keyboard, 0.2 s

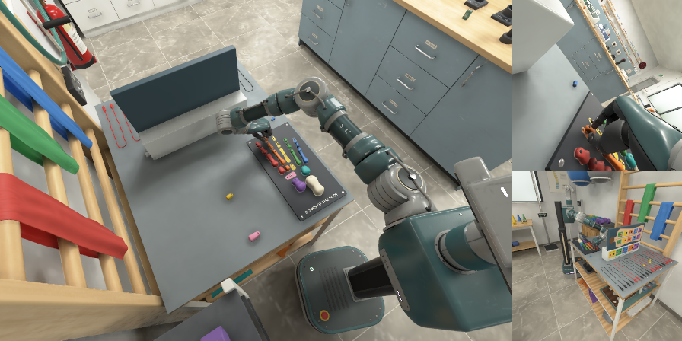R 22 855 632, 37 92 -11, 78 -24 58, 1, tips 16 35 125, 16 58 126, 7 44 68, -10 41 60, -21 40 55. Base. Camera 1692, -2 88 48, 100 2 0

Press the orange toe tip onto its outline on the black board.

> d1 f4 s1 x1
